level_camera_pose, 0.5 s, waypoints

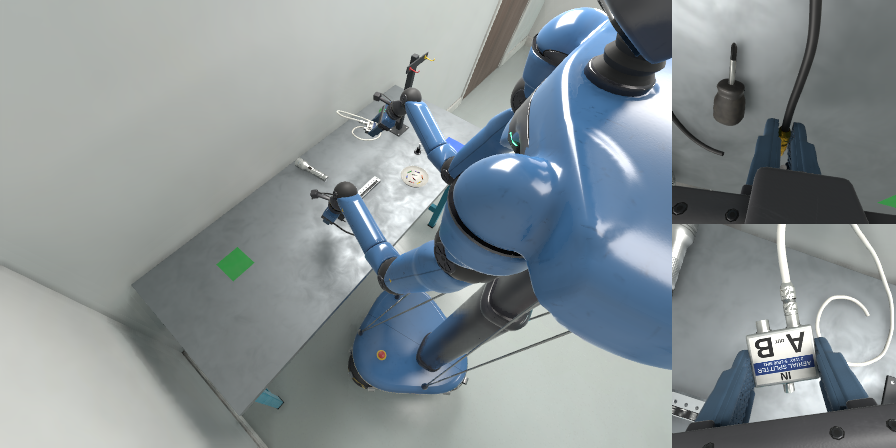R 171 892 1044, -48 83 29, 25 -19 95, 54. L -14 1003 659, -25 95 18, -51 3 -86, 11. Base. Camera 1074, 1 84 54, 100 -2 0
R543723511452583529525481595054 L497751415475595518449503414011 B500500500

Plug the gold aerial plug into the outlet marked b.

R543720510451582531524479595044 L491724420472583548485546412000
